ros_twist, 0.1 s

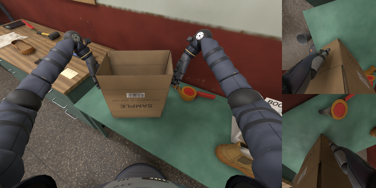R 615 -137 1043, -6 92 -38, -23 -39 -89, 17, tips 56 104 74, 26 137 105, 5 135 118, -17 134 108, -41 125 83. L 591 160 1042, -12 -92 -38, 20 -40 89, 28, tips 56 -101 79, 26 -140 101, 4 -148 108, -18 -137 106, -40 -124 84. Base. Head 0 52. Camera 128 0 1461, 61 0 -79, 0 -100 0

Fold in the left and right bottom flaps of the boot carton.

right_twist: {linear: {x: -0.065, y: -0.010, z: 0.210}, angular: {x: -0.18, y: -0.79, z: 0.00}}
right_gripper: {position: 0.026}
right_thumb: {thumb_x: 0.013, thumb_y: -0.007, thumb_z: -0.004}
right_index: {index_x: 0.003, index_y: 0.009, index_z: -0.004}
right_middle: {middle_x: -0.002, middle_y: 0.021, middle_z: -0.020}
right_ring: {ring_x: 0.000, ring_y: 0.020, ring_z: -0.025}
right_little: {little_x: 0.000, little_y: 0.000, little_z: 0.000}
left_twist: {linear: {x: -0.021, y: 0.009, z: 0.212}, angular: {x: 0.11, y: -0.78, z: 0.02}}
left_gripper: {position: 0.031}
left_thumb: {thumb_x: 0.011, thumb_y: 0.000, thumb_z: -0.006}
left_index: {index_x: 0.000, index_y: 0.000, index_z: 0.000}
left_middle: {middle_x: -0.001, middle_y: -0.009, middle_z: -0.009}
left_ring: {ring_x: 0.000, ring_y: 0.000, ring_z: 0.000}
left_little: {little_x: 0.000, little_y: 0.012, little_z: 0.002}
cmd_vel: {linear: {x: 0.000, y: 0.000}, angular: {z: 0.00}}
head: {pan: 0.00, tilt: 0.00}
